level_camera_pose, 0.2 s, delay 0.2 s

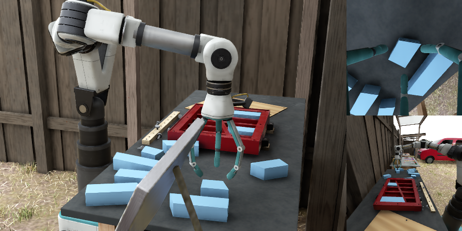R 109 443 962, 0 100 1, -18 1 -98, 70, tips 0 -42 199, 36 21 199, -35 21 199. Base. Camera 521, 0 30 96, 100 0 0
R527611491500600501482501402070t500500500i500500500m500500500 B500500500

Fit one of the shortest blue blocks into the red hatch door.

R527612489500600500482500402070
